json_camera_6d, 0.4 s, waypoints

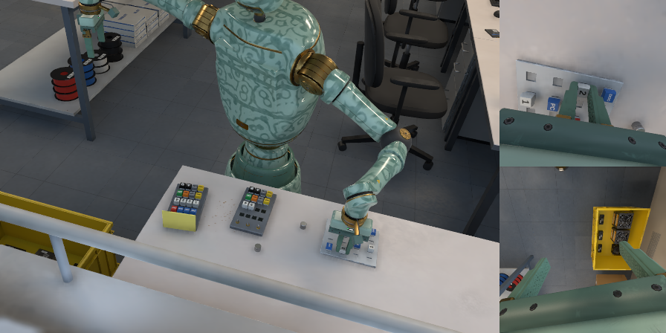R -525 -413 1608, -7 76 65, -5 64 -76, 110. L 273 239 1372, -8 77 64, -96 -24 16, 17. Base. Camera 1817, 7 -76 -65
{"right": {"position": [-0.525, -0.413, 1.608], "rotation": [0.996, 0.084, 0.005, -0.050, 0.644, -0.763], "gripper": 0.110}, "left": {"position": [0.273, 0.239, 1.372], "rotation": [-0.275, 0.596, -0.754, -0.958, -0.239, 0.160], "gripper": 0.017}, "base": [0.000, 0.000, 0.000]}

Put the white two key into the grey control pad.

{"right": {"position": [-0.525, -0.413, 1.608], "rotation": [0.996, 0.084, 0.005, -0.050, 0.644, -0.763], "gripper": 0.110}, "left": {"position": [0.275, 0.223, 1.359], "rotation": [-0.275, 0.602, -0.750, -0.958, -0.238, 0.160], "gripper": 0.000}, "base": [0.000, 0.000, 0.000]}
